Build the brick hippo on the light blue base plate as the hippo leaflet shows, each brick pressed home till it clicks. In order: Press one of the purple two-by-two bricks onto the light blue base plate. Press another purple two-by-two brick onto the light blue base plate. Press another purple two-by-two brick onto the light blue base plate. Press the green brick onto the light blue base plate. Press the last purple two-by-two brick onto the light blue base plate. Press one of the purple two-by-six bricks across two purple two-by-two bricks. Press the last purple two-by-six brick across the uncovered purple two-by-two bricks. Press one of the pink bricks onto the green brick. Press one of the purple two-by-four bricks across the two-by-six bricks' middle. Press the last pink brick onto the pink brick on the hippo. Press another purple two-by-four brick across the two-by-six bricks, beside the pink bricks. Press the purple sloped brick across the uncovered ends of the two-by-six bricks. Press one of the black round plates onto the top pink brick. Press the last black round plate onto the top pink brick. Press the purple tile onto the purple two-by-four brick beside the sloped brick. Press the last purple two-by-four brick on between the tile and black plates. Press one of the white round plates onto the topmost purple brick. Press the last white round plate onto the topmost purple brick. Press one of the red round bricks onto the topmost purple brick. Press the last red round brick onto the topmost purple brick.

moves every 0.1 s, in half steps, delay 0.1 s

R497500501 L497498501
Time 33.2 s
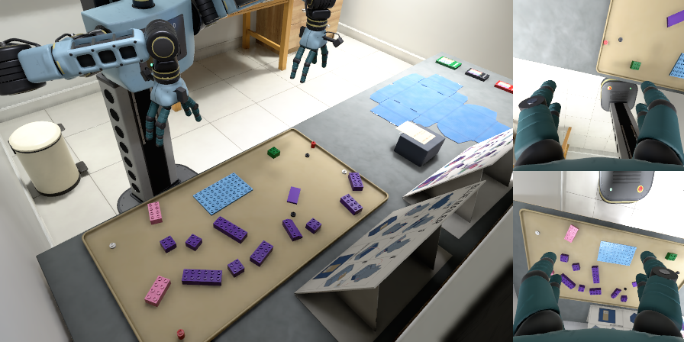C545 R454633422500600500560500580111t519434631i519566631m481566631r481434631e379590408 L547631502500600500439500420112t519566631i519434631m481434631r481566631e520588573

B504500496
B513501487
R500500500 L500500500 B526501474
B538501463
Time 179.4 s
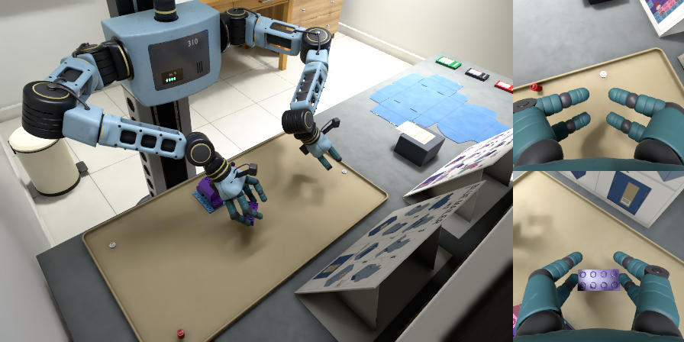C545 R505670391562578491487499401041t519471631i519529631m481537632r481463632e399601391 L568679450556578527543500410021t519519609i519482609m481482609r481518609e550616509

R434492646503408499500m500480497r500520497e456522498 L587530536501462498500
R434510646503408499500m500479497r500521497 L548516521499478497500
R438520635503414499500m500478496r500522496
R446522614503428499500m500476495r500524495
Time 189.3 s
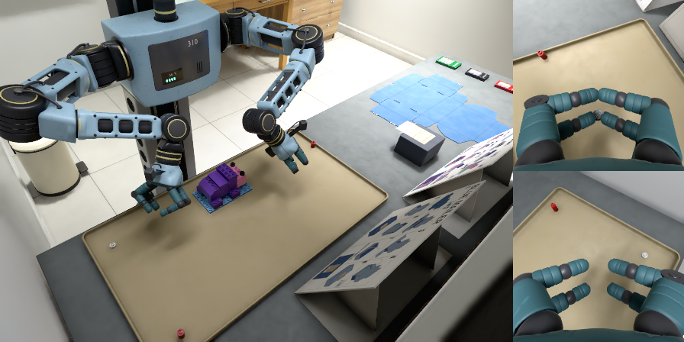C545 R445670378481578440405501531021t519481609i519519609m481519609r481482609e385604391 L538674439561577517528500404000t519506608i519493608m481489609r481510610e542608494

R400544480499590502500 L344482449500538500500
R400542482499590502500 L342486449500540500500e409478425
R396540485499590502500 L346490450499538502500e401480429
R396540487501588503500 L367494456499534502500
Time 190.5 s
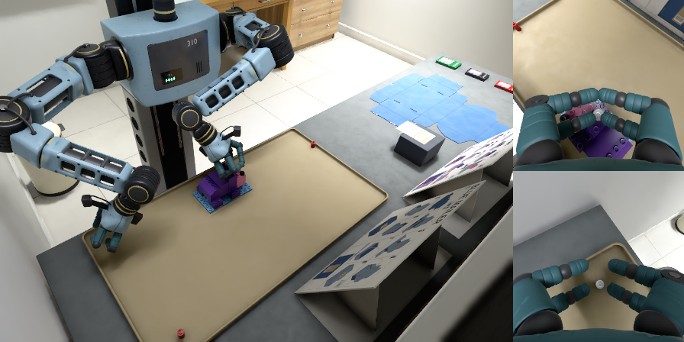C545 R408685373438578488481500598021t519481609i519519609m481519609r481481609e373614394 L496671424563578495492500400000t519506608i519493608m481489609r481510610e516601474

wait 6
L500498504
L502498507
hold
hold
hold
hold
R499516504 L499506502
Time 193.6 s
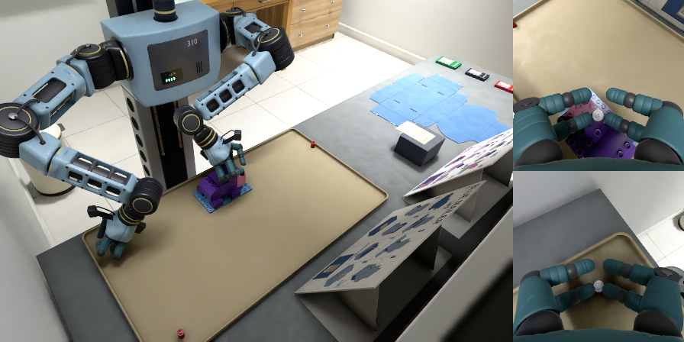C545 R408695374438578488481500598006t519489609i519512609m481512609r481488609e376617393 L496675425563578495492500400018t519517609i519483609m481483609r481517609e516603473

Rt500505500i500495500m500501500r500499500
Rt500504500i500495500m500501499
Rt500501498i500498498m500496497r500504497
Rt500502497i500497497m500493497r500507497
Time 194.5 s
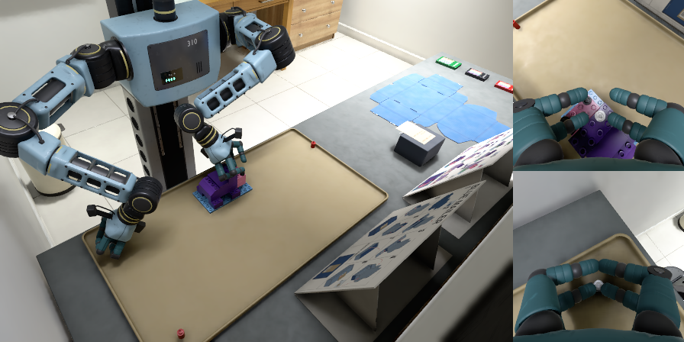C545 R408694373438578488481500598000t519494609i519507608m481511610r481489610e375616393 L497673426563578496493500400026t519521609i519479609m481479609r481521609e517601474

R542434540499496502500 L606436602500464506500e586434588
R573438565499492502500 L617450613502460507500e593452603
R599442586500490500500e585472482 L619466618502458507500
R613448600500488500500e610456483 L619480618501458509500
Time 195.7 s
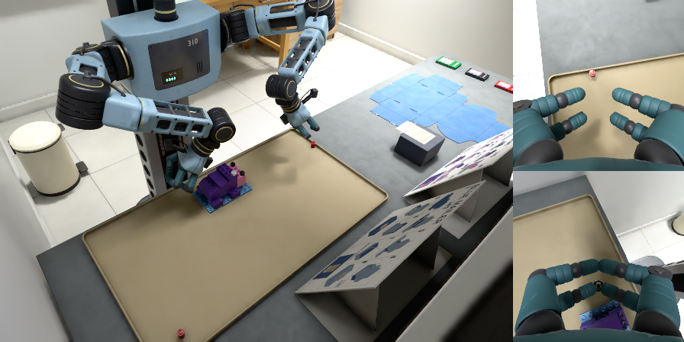C545 R452671410440577478466501594000t519494609i519507608m481511610r481489610e420597396 L550673476544585527552500415030t519523609i519477609m481477609r481523609e553597526

R617496606503488499500 L562564567497478503500e506552567
R609502601503488499500 L534536539
R588504582501490496500 L514516518500494500500
R558506555
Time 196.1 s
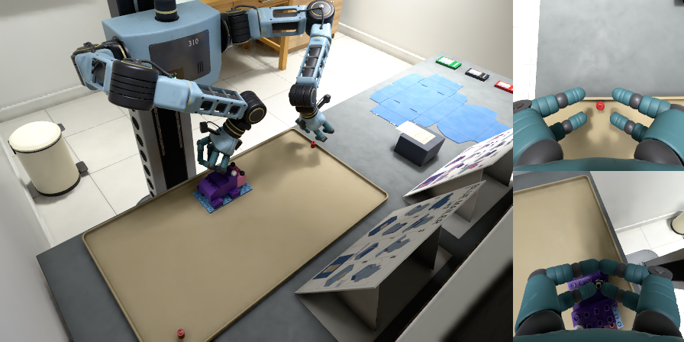C545 R471670426441577474460500592000t519494609i519507608m481511610r481489610e441596409 L562685488538587532564500423030t519523609i519477609m481477609r481523609e555606539

R530506529501496496500
hold
hold
R499500502
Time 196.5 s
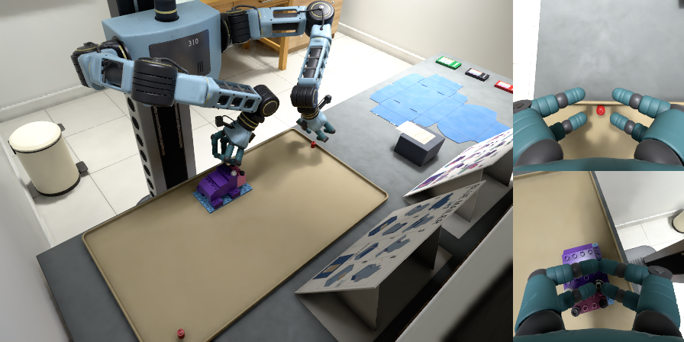C545 R479671433443577473457500590000t519494609i519507608m481511610r481489610e448598415 L562686489538587533565500424030t519523609i519477609m481477609r481523609e555606540

hold
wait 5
R496500499 L494498498
hold
hold
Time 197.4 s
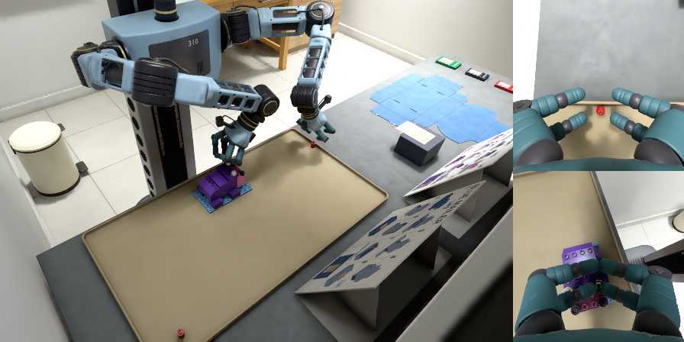C545 R479671433443578473457500590000t519494609i519507608m481511610r481489610e448598415 L562686489538587533565500424030t519523609i519477609m481477609r481523609e555606540

hold
hold
R494502498 L500502500
R493506497 L504506500
R494510498 L506514500
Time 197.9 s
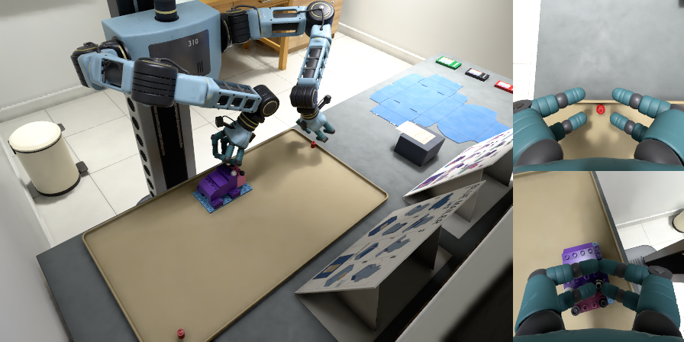C545 R479671433443578473457500590000t519494609i519507608m481511610r481489610e447598415 L562686489538587533565500424030t519523609i519477609m481477609r481523609e555606539

R496510499 L506520500
R498510499 L504528500e502520494
R498510499 L502534501e502528494
R496512500 L500534500e502526494
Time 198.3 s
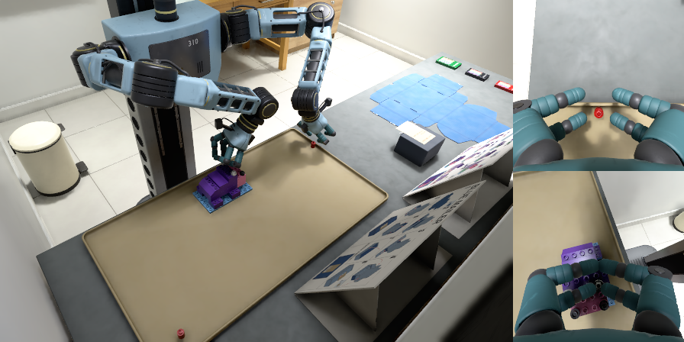C545 R478673432443578473457500590000t519494609i519507608m481511610r481489610e448599414 L563689489538587533565500424030t519523609i519477609m481477609r481523609e555608539

R496514500i500498499 L497530501e501522492
R496514500 L498522499
L498514499
L498506499
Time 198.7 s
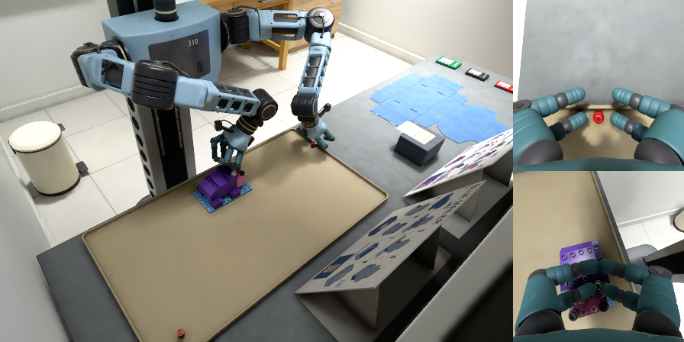C545 R478674432444578473457500590000t519494609i519507608m481510609r481489610e448600414 L564694489538587533565500424030t519523609i519477609m481477609r481523609e555611538

Ri500499499
hold
hold
R496502499m500495498 L498500499t500495500i500505500m500505500r500495500
R498500499t500497500i500502500m500498499r500502499 L498502499
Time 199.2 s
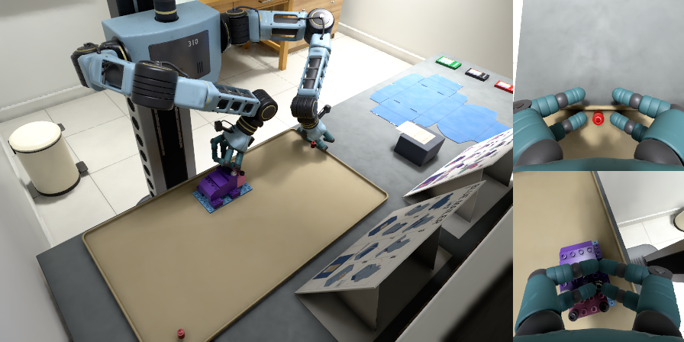C545 R478674432444578473457500590000t519494609i519507608m481511610r481489609e448600414 L564695489538587533565500424030t519523609i519477609m481477609r481523609e555612538

Rt500492500i500507500m500504499r500496499 Lt500495500i500505500m500505500r500495500
R498500499499500502500t500489501i500511501m500507500r500493500 Lt500495500i500505500m500505500r500495500
Rt500490501m500508500r500492500 Lt500495500i500505500m500505500r500495500
Rt500494500m500506500r500492501 Lt500499499i500502499m500502499r500498499
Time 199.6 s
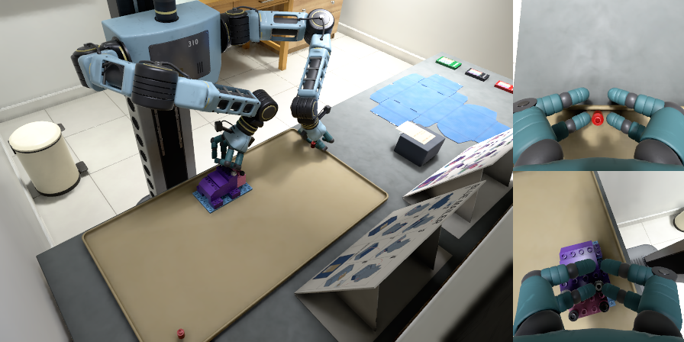C545 R478675432444578473457500590008t519487609i519512609m481513609r481488608e448600414 L564695489538587533565500424019t519517609i519482609m481483609r481518609e555612537

Ri500503500r500492502 Lt500495497i500509495m500508495r500492495
Lt500498499i500503498m500503498r500497498
Rr500495502 Lt500495498i500507496m500508496r500493496
Lt500494496i500508494m500511493r500489493
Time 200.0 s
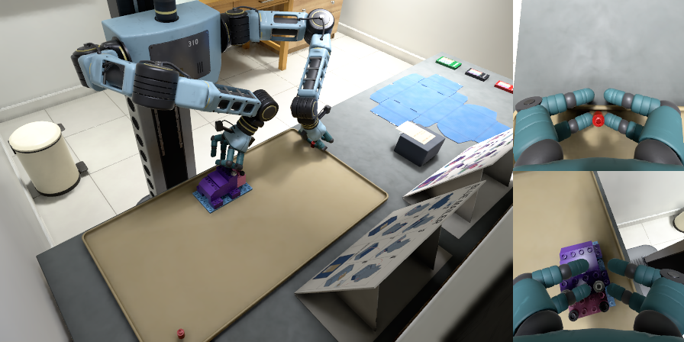C545 R478674432443578473457500590020t519482609i519518609m481519609r481481608e448600414 L564695489538587533565500424008t519513607i519489607m481486608r481514608e555612537

Lt500501502i500498503m500500502r500499502
Li500495504m500500502
R495484485500496500500t500496500i500504500m500504500r500492502 L497488501
R494456461501486498500e480458490 L497466501m500501500
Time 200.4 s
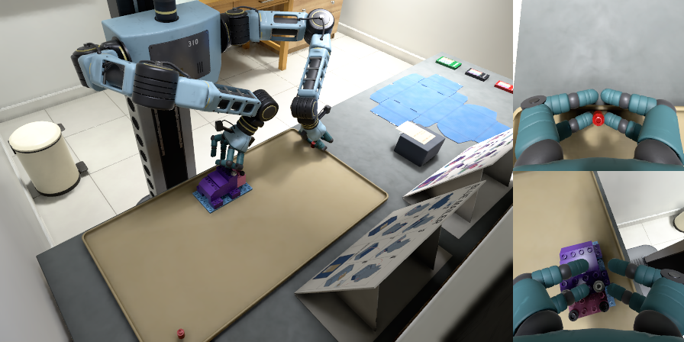C545 R478674432443578473457500590020t519482609i519519609m481519609r481480608e448600414 L564695489538587533565500424005t519511608i519490607m481486610r481514609e555612537

R491434424503472499500r500494501e460430482 L491446496500502500500t500501500
R487426385503456497500r500501500e439424470 L480434486501504498500m500502499
R484436356504446495500e423436457 L452434468501508498500r500498499
R483450341504440495500r500503499 L421438443501514498500
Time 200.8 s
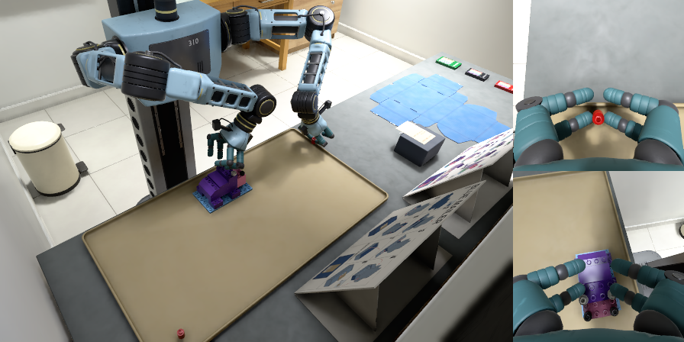C545 R478667423448579467446500584028t519478609i519522609m481523609r481474610e443592412 L563689488538587532564500423010t519513609i519487609m481485610r481514610e555609539

R484466333504436495500 L394442424500520500500m500502498
R485480331502436494500e403490445 L380446412500524500500m500503498r500497498
R485490331501436496500 L372448409500524500500
R484496333501436496500 L371452408500524500500m500503498
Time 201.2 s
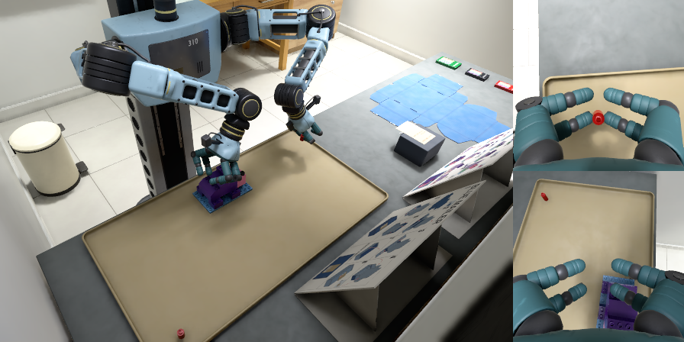C545 R476660397463581455422499562028t519478609i519522609m481523609r481477609e428586403 L549679478541586528557500418010t519513609i519487609m481486610r481514610e554606529

R484500333503434497500 L369456408499526502500r500497498e458474367
R486504333503434497500 L369460408499526502500e444460368
R486518333503434497500e413538464 L369466408499526502500m500503498e431462370
R489540332503436497500e422566463 L369472408501524503500r500497498e421472374
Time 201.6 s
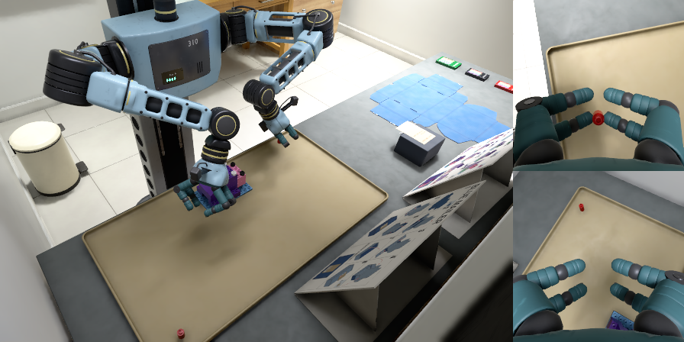C545 R474660370481583447405499532028t519478609i519523609m481523609r481477609e412587397 L529672463545586522545499411010t519513609i519487609m481486610r481514610e549602508

R486564333503436497500e436580466 L369480408499524502500e406470379
R487580331503436497500 L369490408499524502500e398480387
R486588333503436497500 L369496408499526502500m500504497
R485590335503434499500 L371502408499526502500
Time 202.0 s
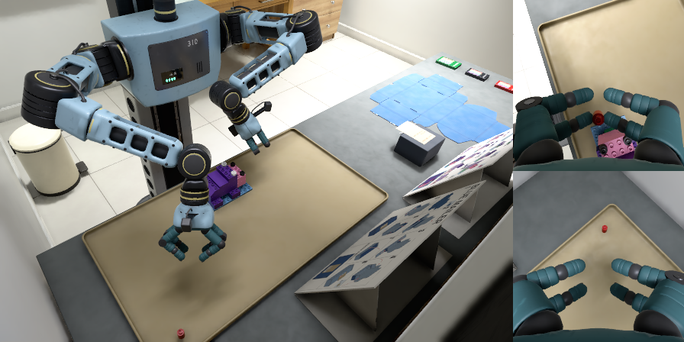C545 R473668344501585448400499498028t519478609i519523609m481523609r481477609e402597391 L508668449548586517533500406010t519513609i519487609m481486610r481514609e535597489

R487584349503440499500 L385506420499522502500r500496497
R490568373501450498500 L410510439497518501500
R493548409499464497500 L443512460
R496526451 L471512480
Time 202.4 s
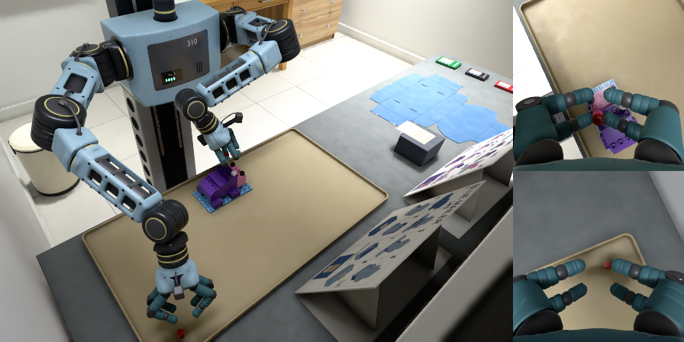C545 R471682319517587454406500465028t519478609i519523609m481523609r481477609e404610390 L489669435549586512521501402010t519513609i519487609m481486609r481514609e519598476

R497512480 L490510494m500504498
hold
hold
hold
